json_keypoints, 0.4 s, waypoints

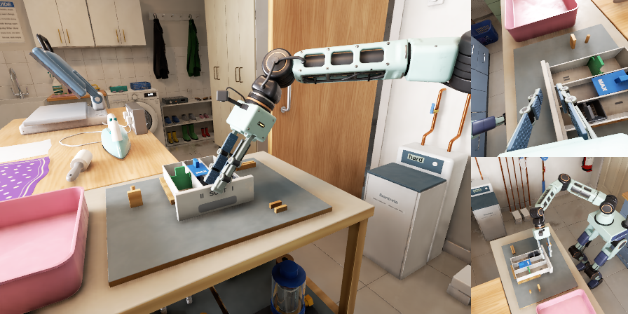R 582 77 91, 9 58 -81, 99 -14 1, 36. Base. Camera 94 332 348, 79 -50 -35, -55 -84 -4
{"arm": {"points": [571.2, 7.4, 188.2, 554.0, 80.7, 90.7, 609.7, 72.7, 91.1]}, "base": [0.0, 0.0, 0.000]}

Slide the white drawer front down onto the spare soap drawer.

{"arm": {"points": [568.2, 0.1, 211.7, 551.1, 73.6, 114.2, 606.9, 66.0, 114.9]}, "base": [-0.6, -0.8, 0.000]}
